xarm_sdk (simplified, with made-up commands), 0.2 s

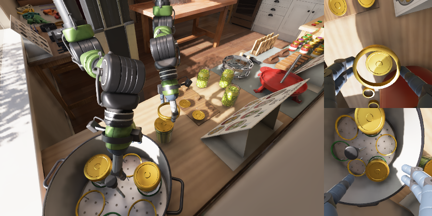R 578 -293 242, -1 0 -100, -65 76 0, 92, tips 0 -55 145, 12 54 147, -12 54 147. L 483 -66 196, 0 1 -100, 93 -37 0, 83, tips 0 49 145, 12 -51 147, -12 -52 146. Base. Camera 787 -332 641, -54 41 -73, 62 79 -2
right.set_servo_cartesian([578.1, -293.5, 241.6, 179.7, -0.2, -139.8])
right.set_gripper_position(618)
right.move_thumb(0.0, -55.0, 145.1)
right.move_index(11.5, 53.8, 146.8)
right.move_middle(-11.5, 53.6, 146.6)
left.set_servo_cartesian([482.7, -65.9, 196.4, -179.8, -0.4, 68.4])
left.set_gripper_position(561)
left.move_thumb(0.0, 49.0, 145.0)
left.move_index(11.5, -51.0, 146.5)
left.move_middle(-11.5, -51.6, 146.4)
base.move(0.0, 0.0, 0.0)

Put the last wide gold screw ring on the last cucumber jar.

right.set_servo_cartesian([578.1, -293.7, 241.5, 179.7, -0.1, -139.7])
right.move_thumb(0.0, -54.9, 145.2)
right.move_index(11.5, 53.7, 146.9)
right.move_middle(-11.5, 54.0, 147.0)
left.set_servo_cartesian([479.8, -91.8, 162.7, -179.9, 0.0, 65.9])
left.set_gripper_position(460)
left.move_thumb(0.0, 15.9, 139.3)
left.move_index(11.5, -23.9, 143.6)
left.move_middle(-11.5, -22.4, 143.4)
base.move(0.1, 0.0, 0.0)
